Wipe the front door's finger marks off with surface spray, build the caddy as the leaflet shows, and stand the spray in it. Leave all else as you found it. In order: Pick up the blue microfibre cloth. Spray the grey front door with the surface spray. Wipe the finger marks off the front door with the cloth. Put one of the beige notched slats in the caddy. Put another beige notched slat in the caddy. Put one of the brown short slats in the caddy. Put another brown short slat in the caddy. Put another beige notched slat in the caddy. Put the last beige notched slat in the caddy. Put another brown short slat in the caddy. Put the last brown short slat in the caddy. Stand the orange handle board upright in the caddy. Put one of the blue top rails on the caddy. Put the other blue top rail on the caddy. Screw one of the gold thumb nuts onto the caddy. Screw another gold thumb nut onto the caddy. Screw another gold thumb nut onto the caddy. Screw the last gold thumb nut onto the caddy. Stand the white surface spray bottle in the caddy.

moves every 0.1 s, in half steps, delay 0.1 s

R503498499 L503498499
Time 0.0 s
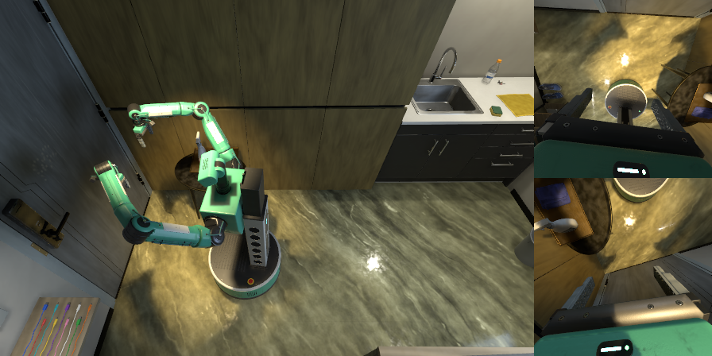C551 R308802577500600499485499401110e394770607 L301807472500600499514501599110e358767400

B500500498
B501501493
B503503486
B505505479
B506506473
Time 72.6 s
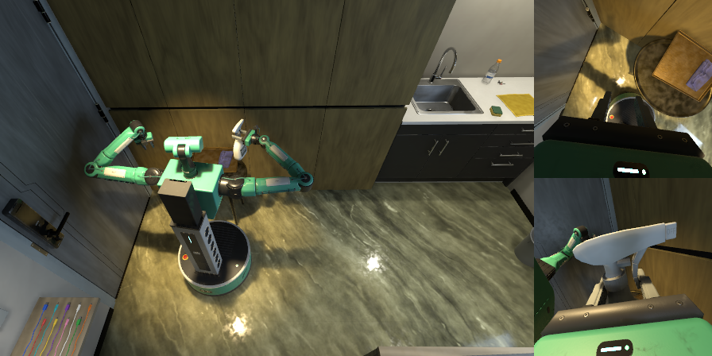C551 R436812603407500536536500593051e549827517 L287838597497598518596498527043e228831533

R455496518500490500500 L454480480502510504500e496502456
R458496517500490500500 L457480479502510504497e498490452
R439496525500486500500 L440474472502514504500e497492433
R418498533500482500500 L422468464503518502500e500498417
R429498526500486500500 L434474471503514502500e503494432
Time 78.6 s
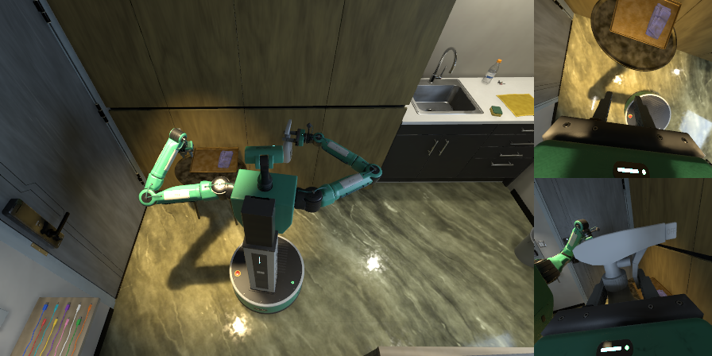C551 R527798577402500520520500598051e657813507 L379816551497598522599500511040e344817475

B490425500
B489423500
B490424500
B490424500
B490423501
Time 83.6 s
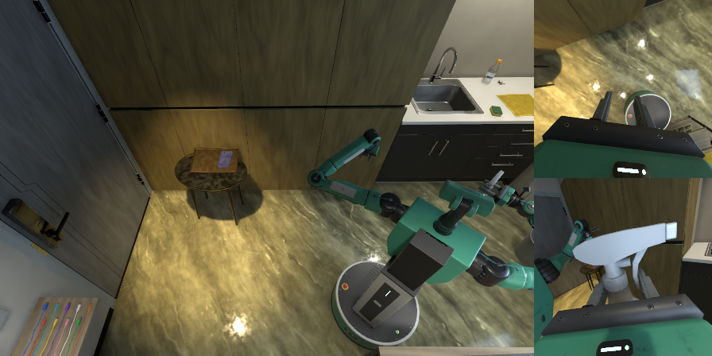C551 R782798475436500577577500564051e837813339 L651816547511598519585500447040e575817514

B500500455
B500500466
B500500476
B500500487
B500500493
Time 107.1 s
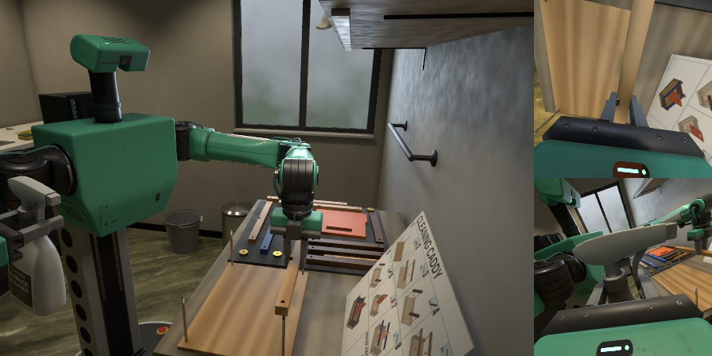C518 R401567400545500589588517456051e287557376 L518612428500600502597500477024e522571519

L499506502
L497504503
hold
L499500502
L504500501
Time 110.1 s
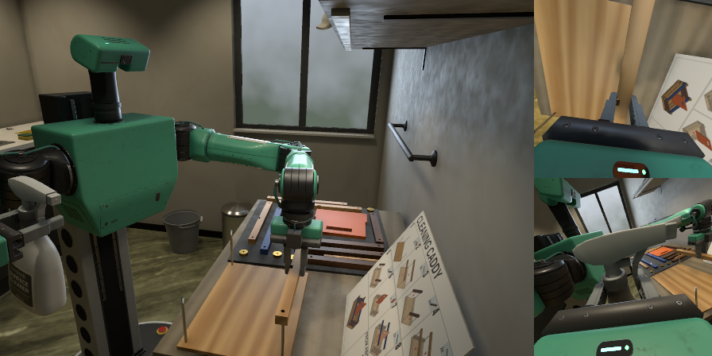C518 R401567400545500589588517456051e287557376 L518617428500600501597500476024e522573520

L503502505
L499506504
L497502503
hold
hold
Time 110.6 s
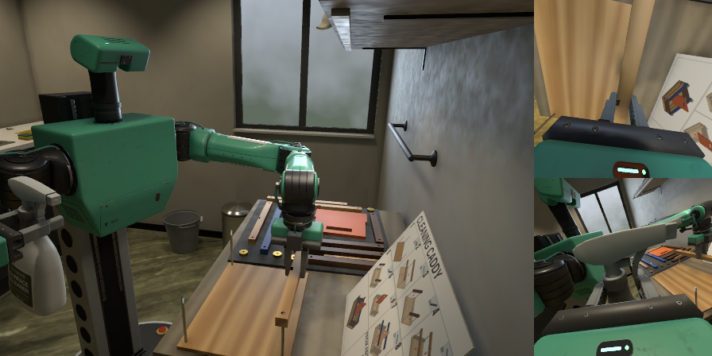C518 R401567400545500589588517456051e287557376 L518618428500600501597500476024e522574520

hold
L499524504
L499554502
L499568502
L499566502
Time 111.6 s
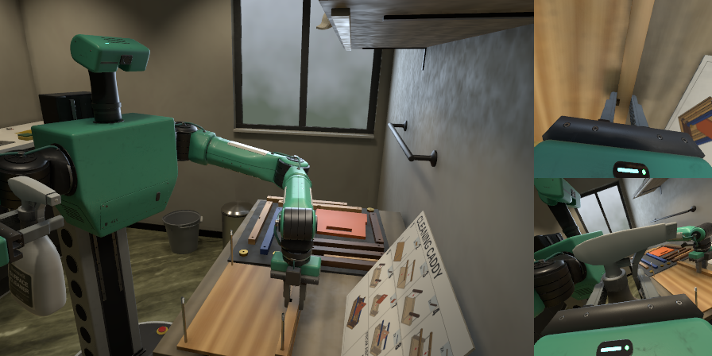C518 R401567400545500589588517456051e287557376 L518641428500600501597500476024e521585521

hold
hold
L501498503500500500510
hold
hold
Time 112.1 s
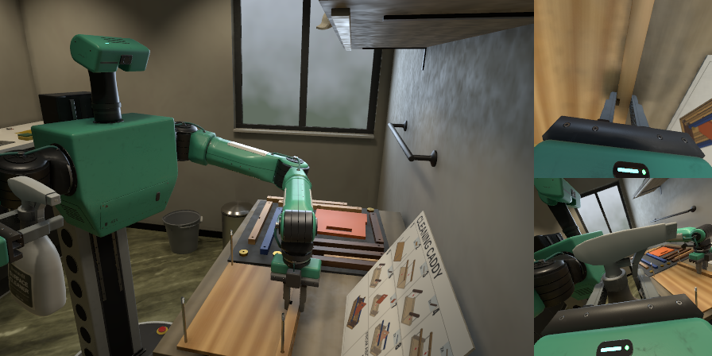C518 R401567400545500589588517456051e287557376 L519642428500600501597500476034e521585521

hold
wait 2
L499452504
L499404504
L499382502
L498388506
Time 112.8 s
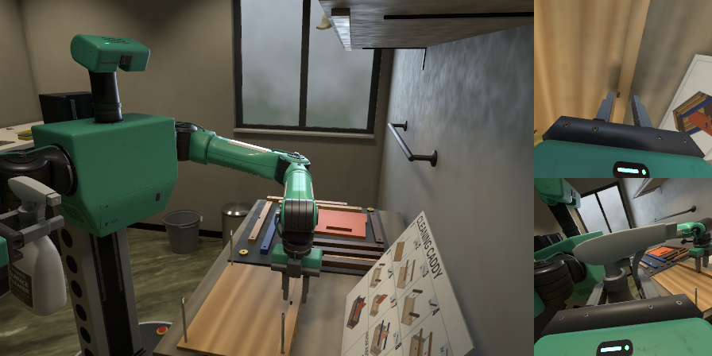C518 R401567400545500589588517456051e287557376 L519629428500600501597500476034e522577520

L500400519500504500500
L505420537500510500500
L511448571498518499500
L515472599498526499500
L516488614499528502500
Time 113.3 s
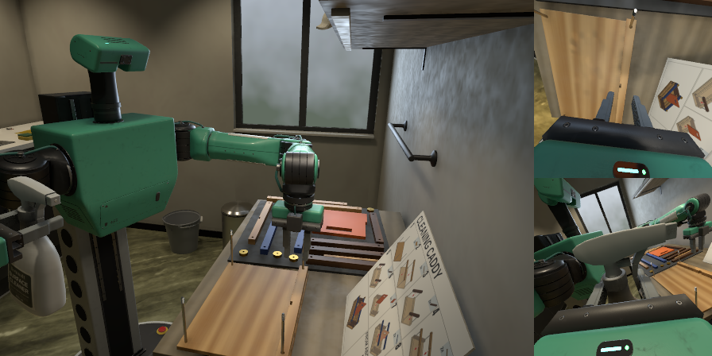C518 R401567400545500589588517456051e287557376 L520608438501600500594499467034e526569533

L516490614499530502500
L517492612500530500500
L516492614500530500503
L516492616502530501500
L518494615502530501500
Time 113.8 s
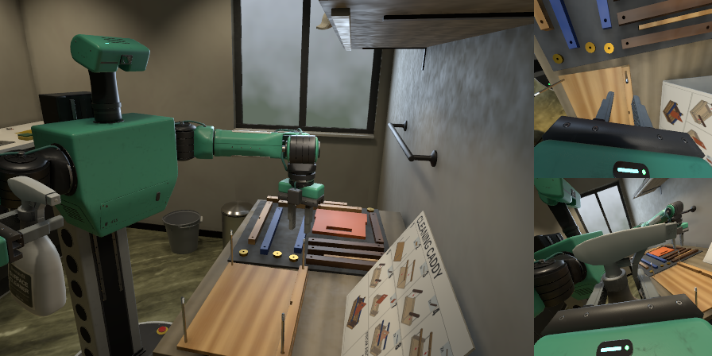C518 R401567400545500589588517456051e287557376 L524606468500600499582499442037e526569563

L516496614500530500500
L516498614500530500500
L516500614500530500500
L518502615500528500500
L516504614500528500500
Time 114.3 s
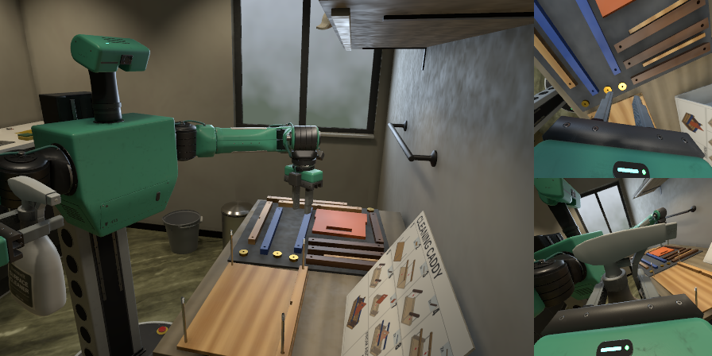C518 R401567400545500589588517456051e287557376 L529605498500600499563499422037e518570592

L517504612502530501503
L517502612502530501500
L517502612500530500500
L517502612501530498500
L517504612501530498500
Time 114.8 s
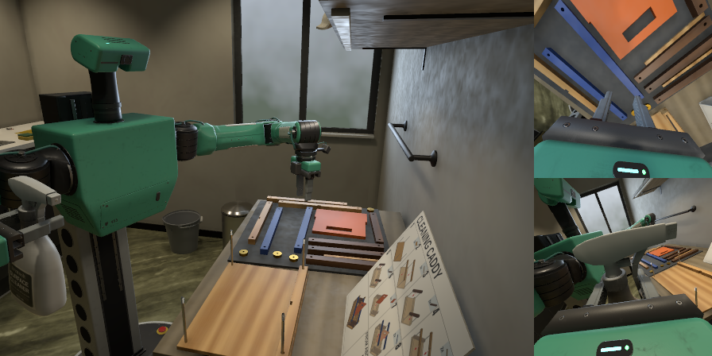C518 R401567400545500589588517456051e287557376 L534607528500600499539499408040e501567617

L516506614500530500500
L515508612500530500500
L515510610503530499500
L517512610503530499500
L517514612500530500500
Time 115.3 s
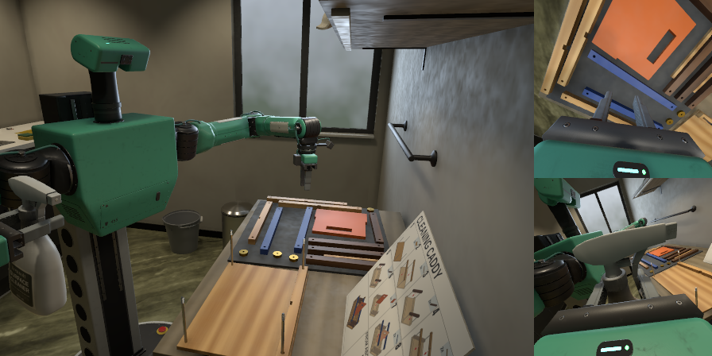C518 R401567400545500589588517456051e287557376 L538609558500600500512500401040e482563634

L515514610500528500500e437488539
L515516610501530498500
L517516606501530498500
L513514592502524501500
L509510572500518500500
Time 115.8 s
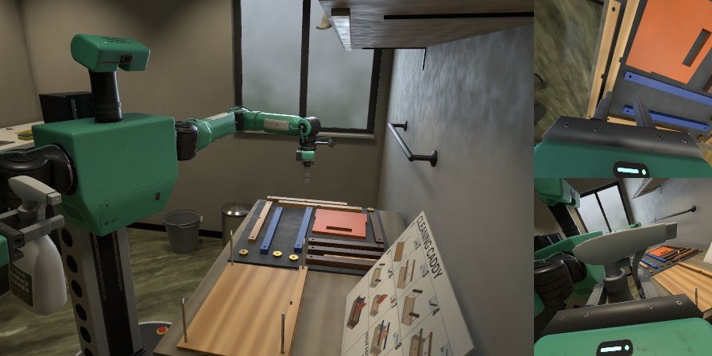C518 R401567400545500589588517456051e287557376 L542613587499600500486500401040e467559641

L506516552501514498500
L505524537501510498500
L502536520
L499544508500502500500
L499532502e502508501
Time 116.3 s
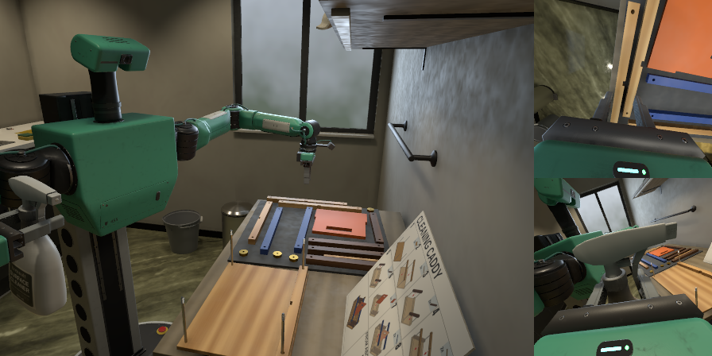C518 R401567400545500589588517456051e287557376 L544621597499600500476500403040e464558643

L497512501
hold
hold
hold
hold
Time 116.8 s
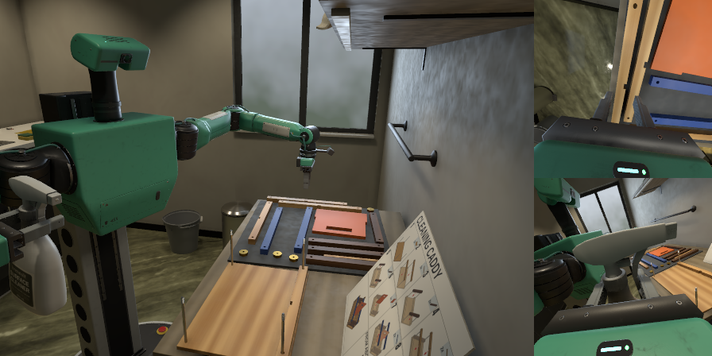C518 R401567400545500589588517456051e287556376 L544624597499600500476500403040e464559643

hold
L498498499
L499498497
hold
hold
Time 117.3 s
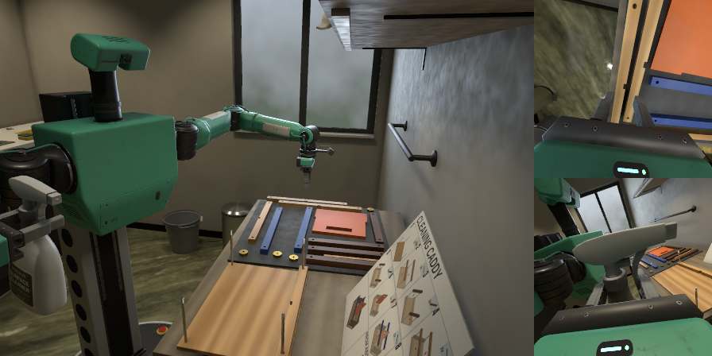C518 R401567400545500589588517456051e287556376 L544624597499600500476500403040e464559643

hold
L497530503502500501508
L497560503502500501512
L497568503
L499556504
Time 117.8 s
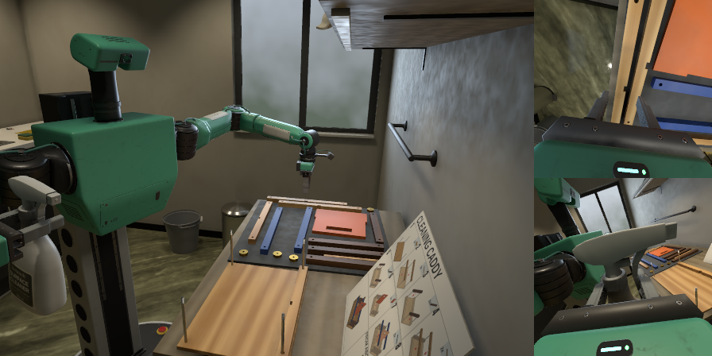C518 R401567400545500589588517456051e287556376 L544632597499600501476500403052e466558642

L499538504501498498500
L497524501
L497510501500500500500
L497506501500500500512
hold
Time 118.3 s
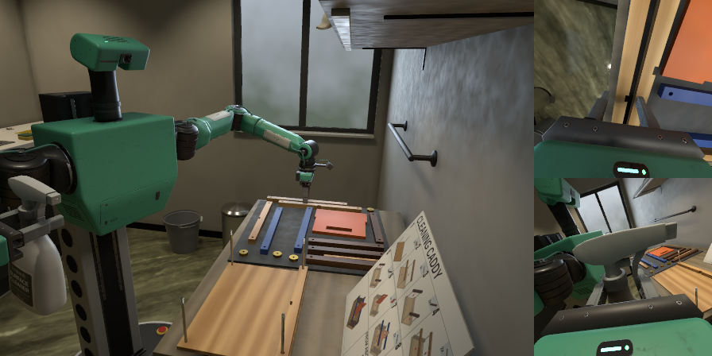C518 R401567400545500589588517456051e287556376 L544639598500600500477500403051e467558641

L497506501502500501500
L497506501
L497504501
L497494501
L497484501502500501470
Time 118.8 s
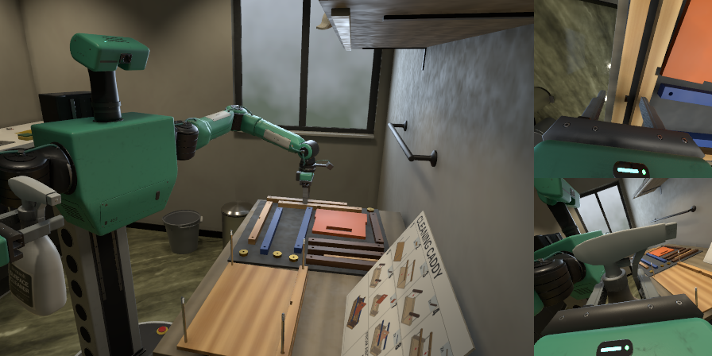C518 R401567400545500589588517456051e287556375 L544639598499600501477500403063e467558641

L497482501
hold
hold
hold
hold
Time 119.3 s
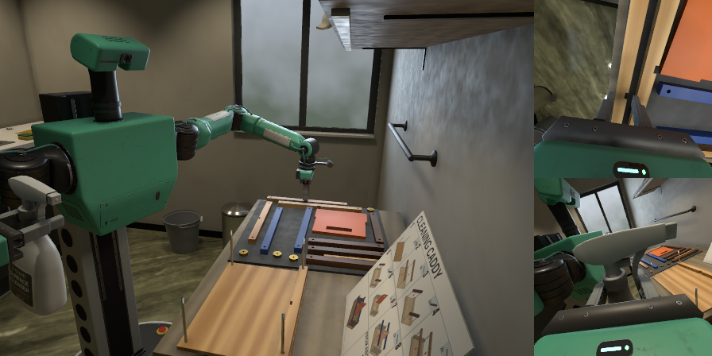C518 R401567400545500589588517456051e287556376 L544636598499600501477501403033e466558642

R497498501 L499502504
L498508506
L498518506498500499500
L499524504
L499524502
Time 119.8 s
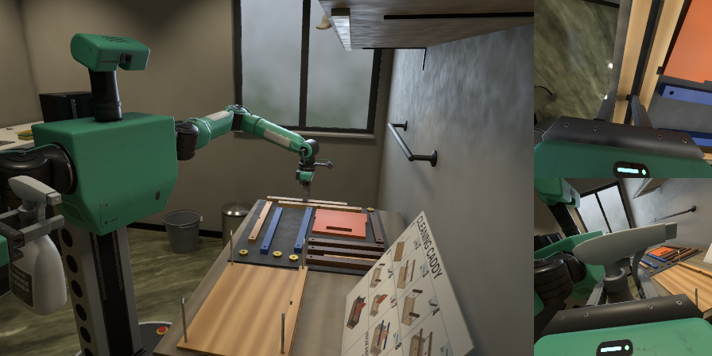C518 R401567400545500589588517456051e287556376 L544639599499600501477500403033e467558641

L498516499
L498506499
hold
hold
L499498502500500500467
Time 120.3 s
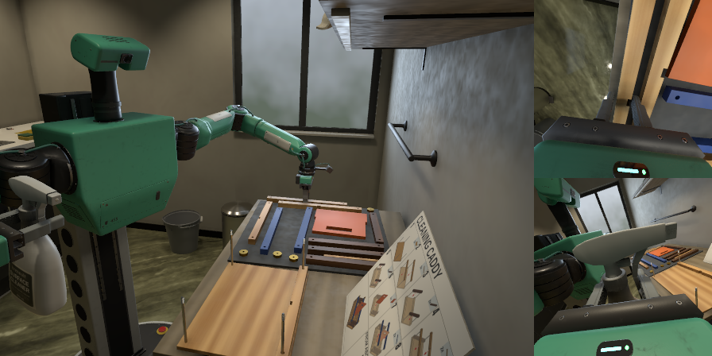C518 R401567400545500589588517456051e287556376 L544642599499600501477500403033e467558641

hold
L498500499
hold
L498492499
L498480499
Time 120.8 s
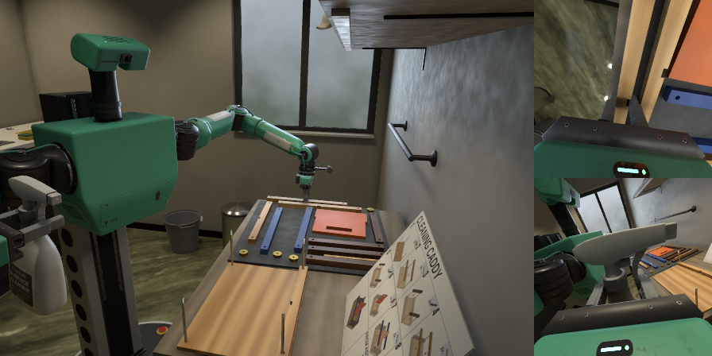C518 R401567400545500589588517456051e287556376 L544642599499600501477501403024e467558641

L499456502e488502505
L497428501e483504507
L497408501
L498400499
L497404501
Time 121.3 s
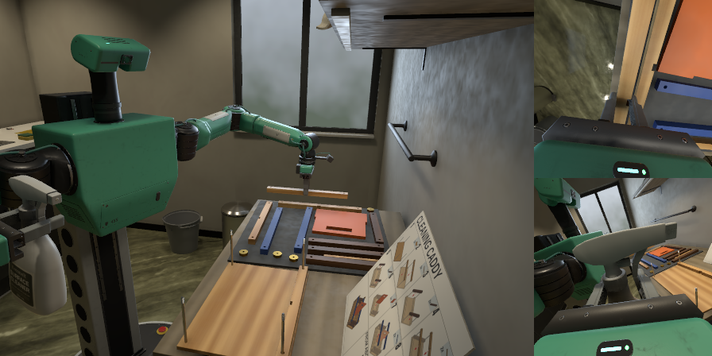C518 R401567400545500589588517456051e287557376 L544626599499600501477500403024e463558643

L499402502
L499424502
L497462501
hold
hold
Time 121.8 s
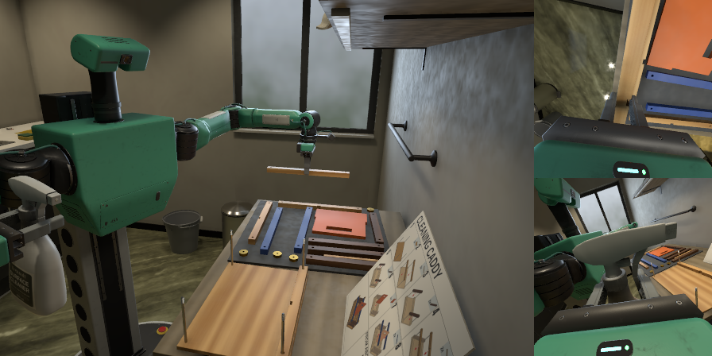C518 R401567400545500589588517456051e287557376 L543608599499600501477500403024e463558643

hold
hold
L478498457500488500500e507508498
L456496415500476500500e511512497
L445496395501472498500
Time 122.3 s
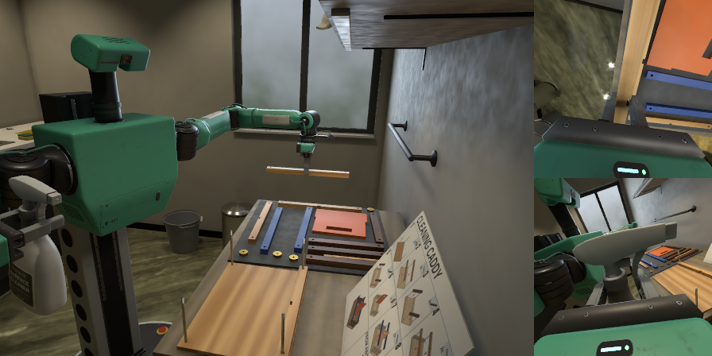C518 R401567401545500589588517456051e287556376 L541609593499600501483500402024e464559643

L443496394498470499500
L445498396497470501500
L446496399497472501500
L445498396499472502500
L445496396500470500500
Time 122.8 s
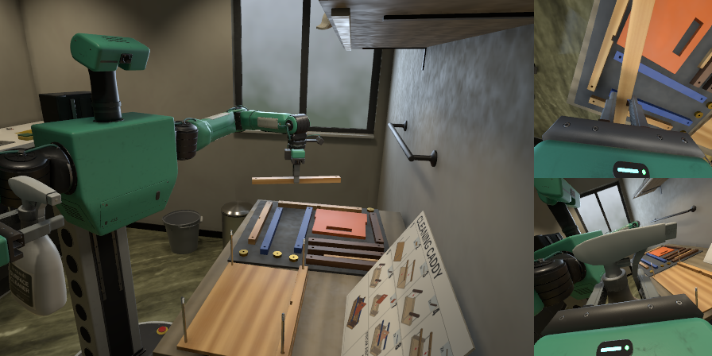C518 R401567400545500589588517456051e287556376 L527608565500600500509500400024e474560638

L445496396500470500500
L447496397497470501500
L446498399497472501500
L446498399497472501500
L446496399499470502500
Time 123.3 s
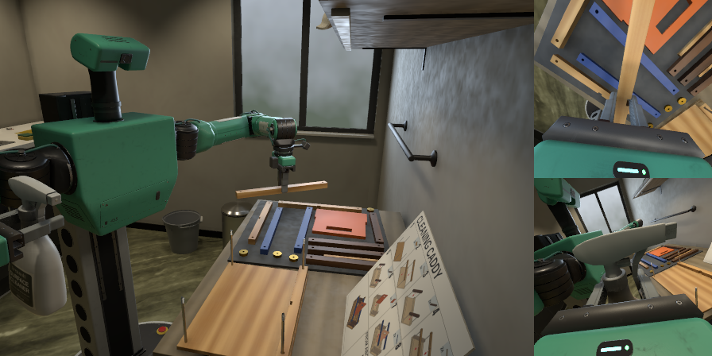C518 R401567400545500589588517456051e287556376 L513608537501600500536500407024e494565624

L446496399499470502500e588518406
L447496401500470500500e583510396
L446496399500470500500
L446496399499470502500
L446498399499470502500
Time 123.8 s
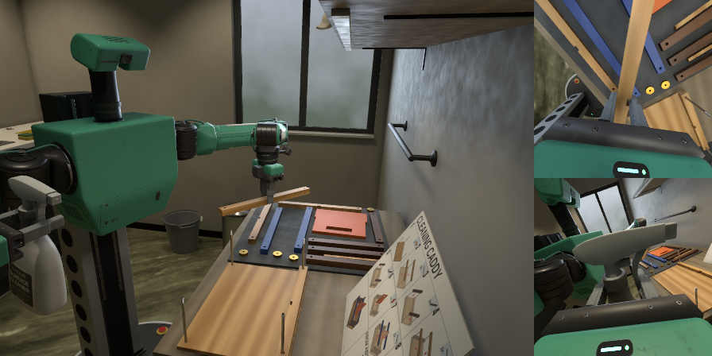C518 R401567400545500589588517456051e287556376 L499607509500600501560501420024e516570595

L448496400498470499500e554504370
L448496400498470499500e544498369
L446496399500470500500
L446496399500470500500
L446496399497470501500
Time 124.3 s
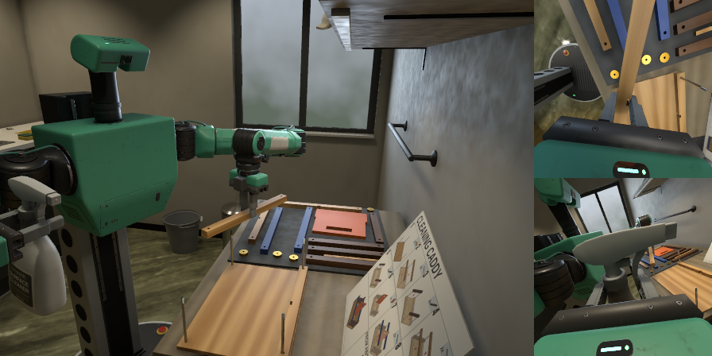C518 R401567400545500589588517456051e287557376 L486607482500600501580501440024e527570558

L447496401497472501500e502492375
L449496404500472500500e496462381
L449496402500470500500e487460383
L453496410498472499500e481478395
L458498422497476501500e477490409
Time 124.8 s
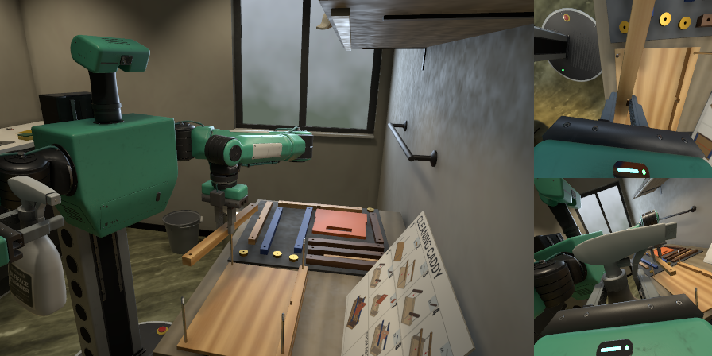C518 R401567400545500589588517456051e287556376 L472606454500600501593501463024e524563526

L467500439499480502500e479496428
L477504455500486500500
L487518475498492499500
L494530492
L500522500
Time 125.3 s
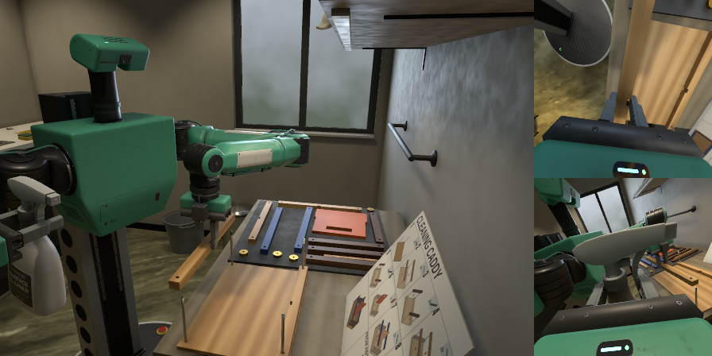C518 R401567400545500589588517456051e287556376 L465609441500600501597501476024e521565514

L501508503
L499500502
hold
hold
hold
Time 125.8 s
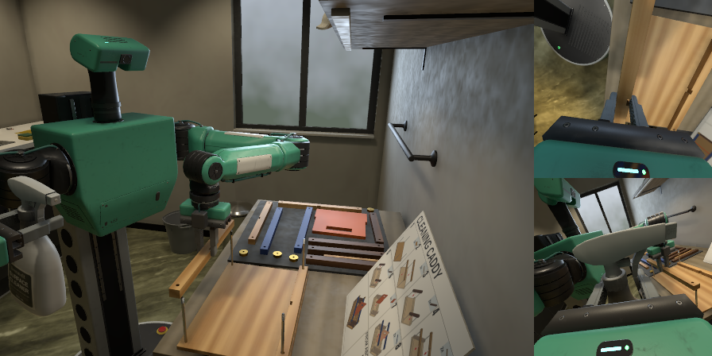C518 R401567400545500589588517456051e287556376 L465612441500600501597501476024e521565514

hold
L499498504
L500498506
hold
hold
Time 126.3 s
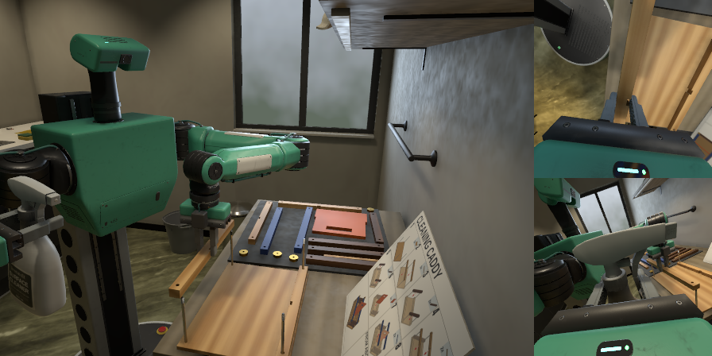C518 R401567400545500589588517456051e287556376 L466612441500600501597501476024e521566515

hold
L508496496
L515494492
L512498495
L504504501
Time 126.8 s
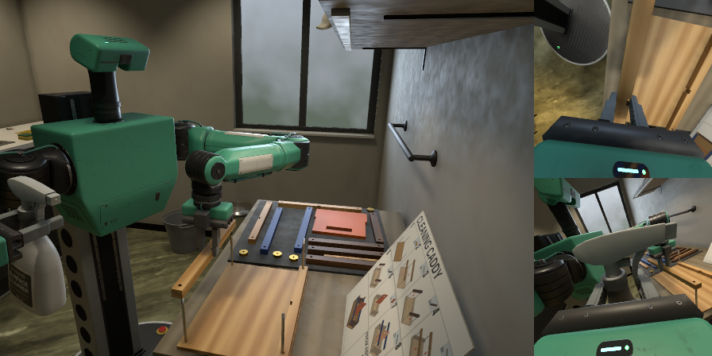C518 R401567400545500589588517456051e287556376 L468611440499600501597501476024e521565515

L499508502498500499500
L499508502
L501506503
L503502503
L499500504
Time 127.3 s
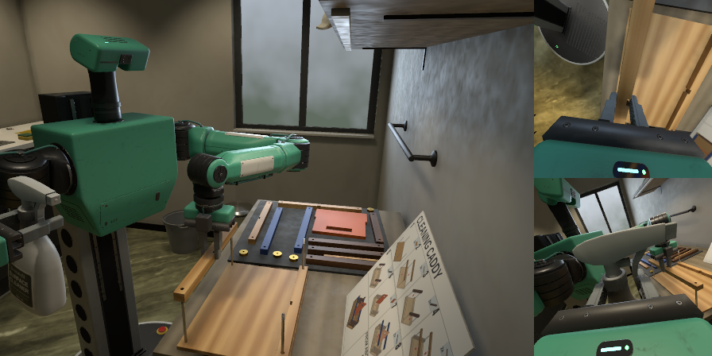C518 R401567400545500589588517456051e287556376 L468613440500600501597500476024e521566515

L496500505
L497500503
L498500499
L501500503
L502500507
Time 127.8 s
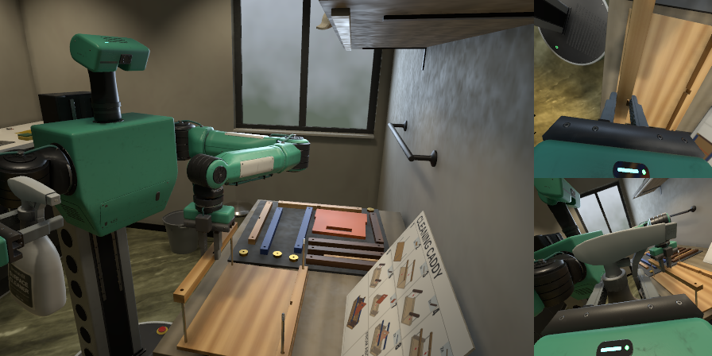C518 R401567400545500589588517456051e287556376 L468613439500600501597500476024e521567515

L499500504
L496500501
L497502501
L501504503
hold
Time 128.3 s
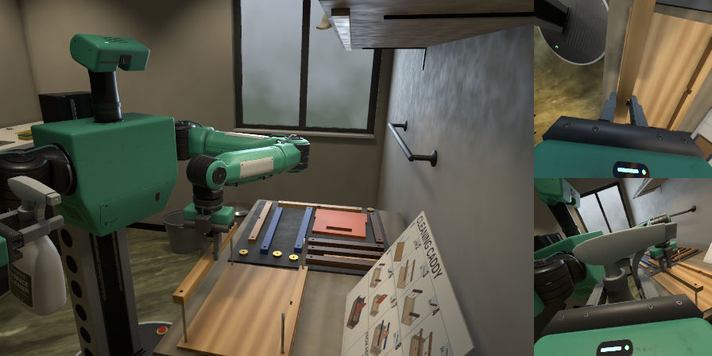C518 R401567400545500589588517456051e287556376 L468614440500600501597500476024e521567515

hold
hold
L499504502
L501508503
L503508503
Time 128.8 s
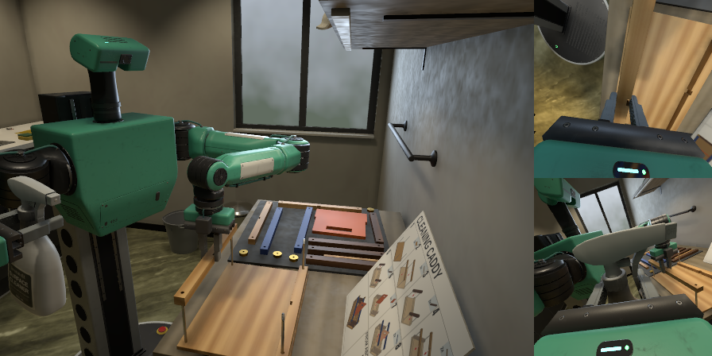C518 R401567400545500589588517456051e287556376 L468615440500600500597500477024e521568515

L506504502
L503502505
L499502508
L497502503
L494500500
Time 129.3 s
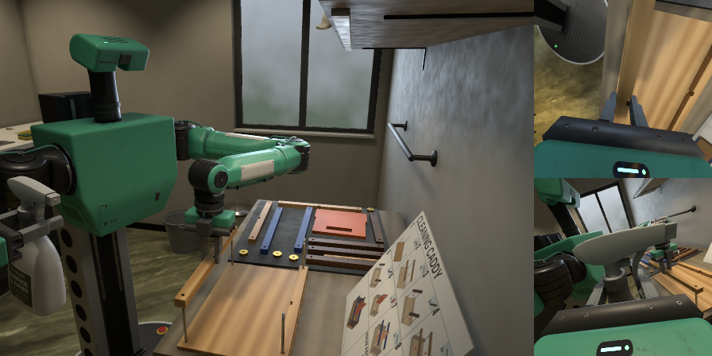C518 R401567400545500589588517456051e287556376 L468617440499600499597500476024e521569516

L499498497
L504498499
L505498506
L501500509
L498500508
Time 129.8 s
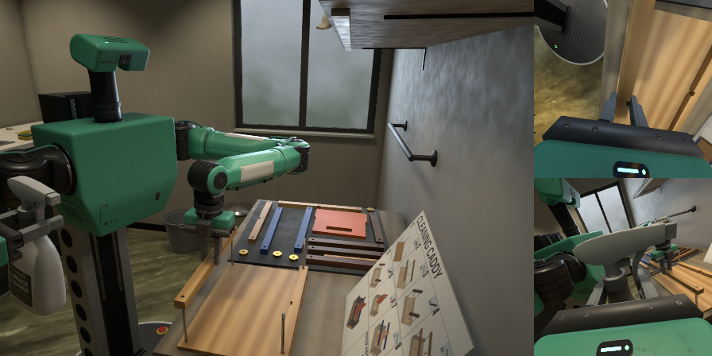C518 R401567400545500589588517456051e287556376 L468617440500600500597500476024e521569516

L495500503
L496502501
L501502503
L503502503
hold
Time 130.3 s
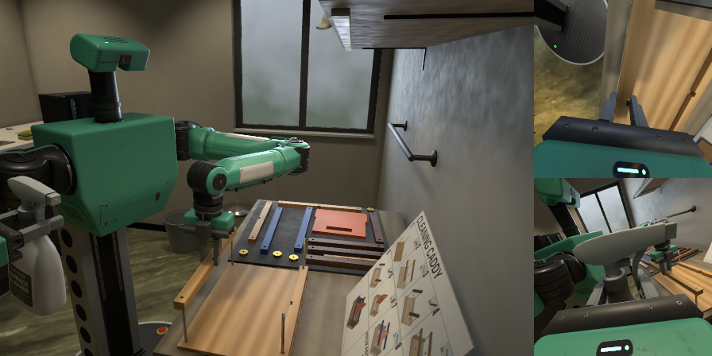C518 R401567400545500589588517456051e287556376 L468618440500600500597500476024e521569515

L499498502
hold
hold
hold
L499526504
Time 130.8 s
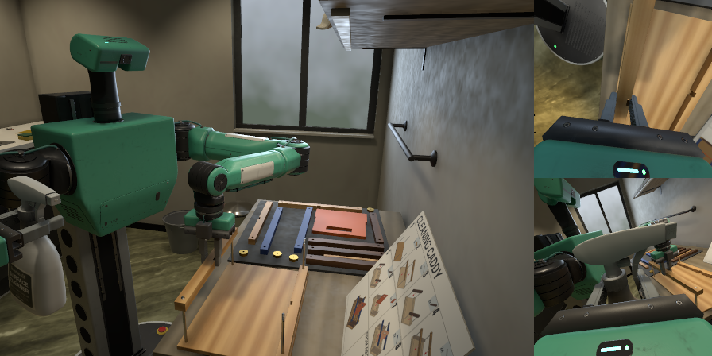C518 R401567400545500589588517456051e287556376 L468618440500600500597500476024e521569515

L499554502
L499566502
L499564502
L499566504
L499562504
